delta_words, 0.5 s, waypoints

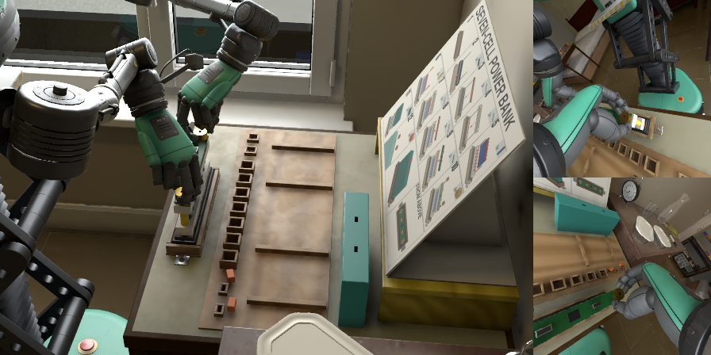R -135 791 987, 0 100 -1, 57 0 -82, 19, tips 17 30 124, 25 66 126, 6 63 126, -10 43 56, -22 42 51. L -115 792 1160, -3 100 -1, 82 3 57, 19, tips 15 -29 124, 25 -62 126, 7 -65 126, -10 -42 56, -22 -42 51. Base. Camera 1714, 0 61 79, 100 0 0

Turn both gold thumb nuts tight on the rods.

R left 1 tipnear 1 ccw 36 tipright 1 open 14t499494500i499506499m501511499r500497505l501498505 L left 1 ccw 37 open 14t500505500i499489499m500494500r500501504l501502506 B500500500
